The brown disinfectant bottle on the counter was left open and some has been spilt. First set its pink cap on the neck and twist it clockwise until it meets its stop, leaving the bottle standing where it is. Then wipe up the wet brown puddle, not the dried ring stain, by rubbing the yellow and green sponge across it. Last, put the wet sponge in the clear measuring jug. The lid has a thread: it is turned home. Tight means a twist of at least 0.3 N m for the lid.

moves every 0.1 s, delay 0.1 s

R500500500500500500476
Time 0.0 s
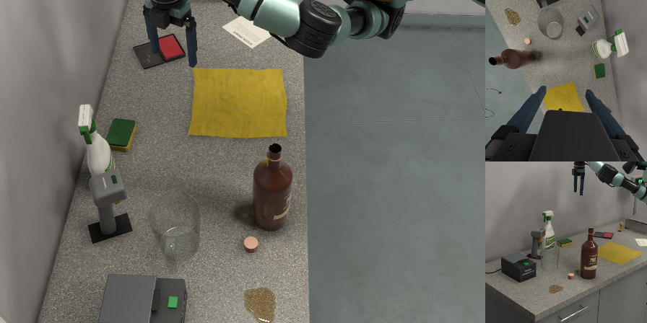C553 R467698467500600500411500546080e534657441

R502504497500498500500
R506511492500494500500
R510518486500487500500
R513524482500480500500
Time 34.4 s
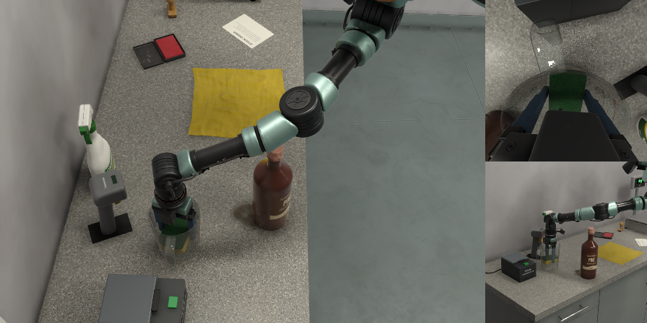C553 R464790413500600500405500532069e533705434

R500471500
R499462500
R500454500
R500450500
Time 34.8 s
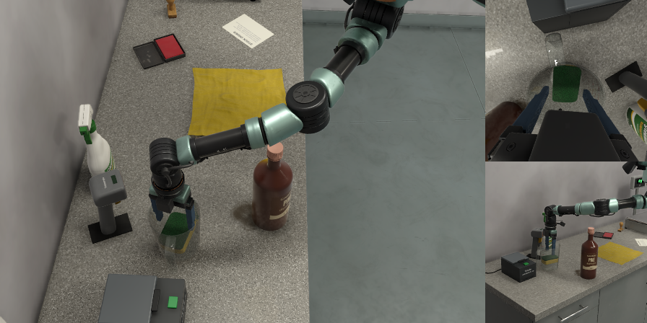C553 R464775413500600500405500532069e535698432

R500451500
R500457500
R500466501
R501475500
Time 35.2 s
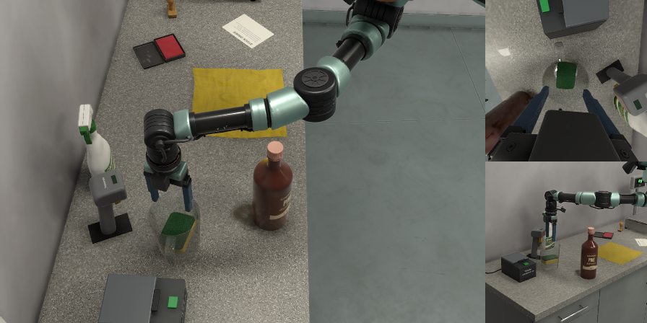C553 R464757413500600500405500532069e537687430

R500487500
hold
hold
hold
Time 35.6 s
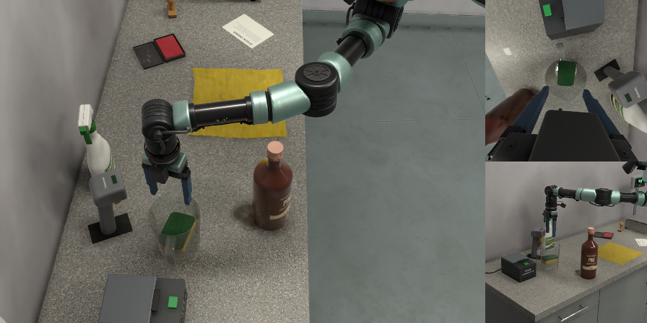C553 R464750413500600500405500532069e538684430

R500500500
hold
hold
hold
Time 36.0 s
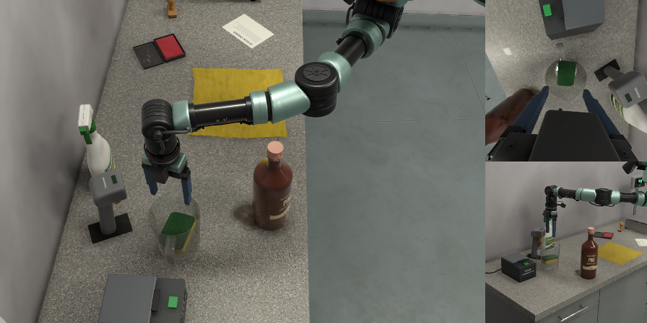C553 R464750413500600500405500532069e538684430

hold
hold
hold
hold
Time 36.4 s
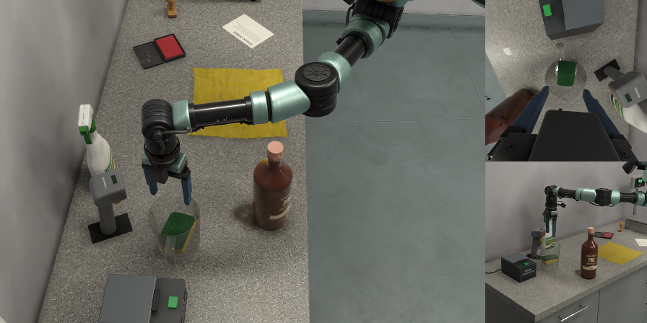C553 R464750413500600500405500532069e538684430

hold
hold
hold
hold
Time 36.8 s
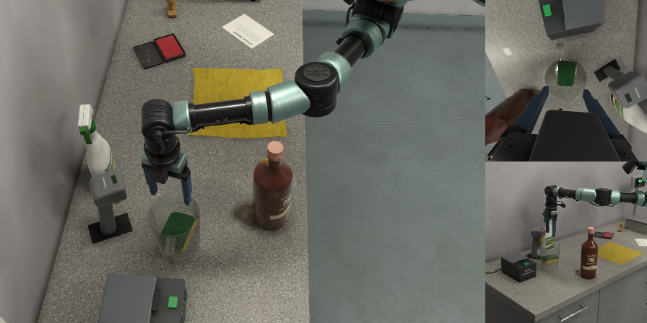C553 R464750413500600500405500532069e538684430

hold
hold
hold
hold
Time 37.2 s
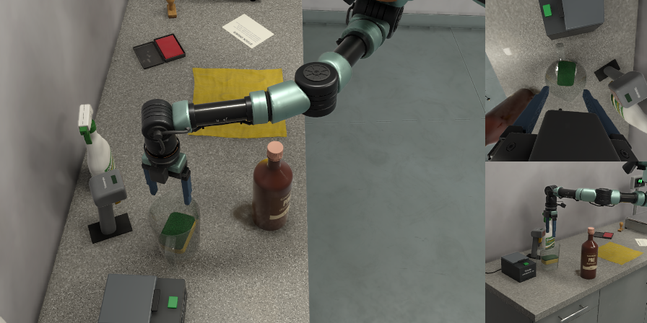C553 R464750413500600500405500532069e538684430

done
